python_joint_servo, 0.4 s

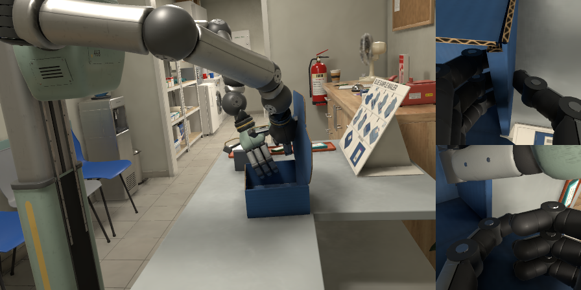R joints 79 16 -106 73 -30 14 50, 609 109 114, 8 67 -74, -22 73 64, 0, tips 0 0 145, 23 11 108, 0 11 108, -23 11 108. L joints 87 28 -121 103 -46 -30 70, 550 110 47, 38 -8 -92, -1 100 -9, 5, tips 0 11 144, 23 -12 144, 0 -11 146, -23 -10 146. Torso joints 828. Base. Camera 604 -986 393, -18 96 -22, 98 16 -10
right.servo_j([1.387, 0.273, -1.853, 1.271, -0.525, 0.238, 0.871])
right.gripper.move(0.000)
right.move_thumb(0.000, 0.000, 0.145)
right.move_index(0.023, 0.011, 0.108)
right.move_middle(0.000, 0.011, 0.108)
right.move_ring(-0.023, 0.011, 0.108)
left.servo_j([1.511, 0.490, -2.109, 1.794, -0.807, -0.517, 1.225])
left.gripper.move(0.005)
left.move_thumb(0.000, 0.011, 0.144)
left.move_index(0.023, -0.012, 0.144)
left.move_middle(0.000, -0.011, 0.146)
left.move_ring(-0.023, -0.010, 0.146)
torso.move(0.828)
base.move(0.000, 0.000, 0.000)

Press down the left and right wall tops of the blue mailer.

right.servo_j([1.386, 0.278, -1.853, 1.274, -0.524, 0.238, 0.869])
right.move_ring(-0.023, 0.011, 0.109)
left.servo_j([1.509, 0.491, -2.111, 1.795, -0.802, -0.522, 1.221])
left.gripper.move(0.000)
left.move_thumb(0.000, 0.002, 0.140)
left.move_index(0.023, -0.005, 0.141)
left.move_middle(0.000, -0.007, 0.145)
left.move_ring(-0.023, 0.001, 0.141)
